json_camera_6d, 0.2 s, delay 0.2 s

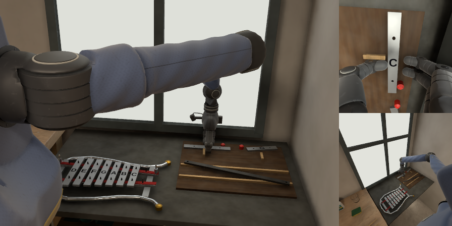R 168 150 1659, -2 91 42, 12 -41 90, 35, tips 0 -30 159, 15 28 160, -15 28 160. Base. Camera 827, 2 -91 -41
{"arm": {"position": [0.168, 0.150, 1.659], "rotation": [-0.993, -0.066, 0.101, 0.119, -0.414, 0.902], "gripper": 0.035, "thumb": [0.000, -0.030, 0.159], "index": [0.015, 0.028, 0.160], "middle": [-0.015, 0.028, 0.160]}, "base": [0.000, 0.000, 0.000]}

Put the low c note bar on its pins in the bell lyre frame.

{"arm": {"position": [0.168, 0.151, 1.659], "rotation": [-0.993, -0.066, 0.102, 0.120, -0.416, 0.902], "gripper": 0.020, "thumb": [0.000, -0.025, 0.158], "index": [0.015, 0.019, 0.159], "middle": [-0.015, 0.018, 0.159]}, "base": [0.000, 0.000, 0.000]}
